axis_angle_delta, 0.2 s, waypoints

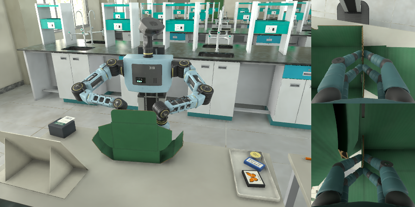R 524 -108 75, 65 2 -76, -3 100 0, 0, tips 18 -7 130, 19 5 131, -19 4 130, -19 -6 130. L 444 135 79, -33 0 -94, 1 100 0, 0, tips 19 5 130, 19 -7 131, -19 -6 130, -19 4 129. Base. Camera 1546 243 771, -91 -12 -40, -13 99 -1

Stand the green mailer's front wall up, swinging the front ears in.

right position: 0.1 0.0 -0.4; rotation: -0.48 0.87 0.13 0.5; thumb: 0.1 1.9 -1.0; index: -0.1 -3.5 -2.8; middle: 0.0 -3.1 -2.3; ring: 0.0 3.0 -2.1
left position: 0.8 0.0 -0.3; rotation: -0.01 -1.00 0.05 10.1; thumb: 0.0 -2.2 -1.3; index: 0.0 3.2 -2.3; middle: 0.0 3.1 -2.2; ring: 0.0 -2.9 -2.1
base: 0.0 0.0 0.0
